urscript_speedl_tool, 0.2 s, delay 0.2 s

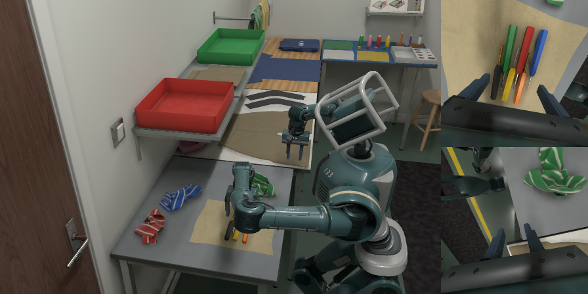R 298 945 1505, 0 100 -1, -97 0 26, 41. L 58 1030 1225, 0 100 0, 97 0 -23, 100. Base. Camera 1095, -1 51 86, 100 3 0

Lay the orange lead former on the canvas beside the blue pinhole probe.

speedl(in_tool([0.000, 0.000, 0.000, 0.00, 0.00, 0.00]), a=5) # right
rq_move(161) # right
speedl(in_tool([0.021, -0.001, 0.034, 0.00, 0.00, 0.00]), a=5) # left
rq_move(1) # left
set_base([0.000, 0.000, 0.00])
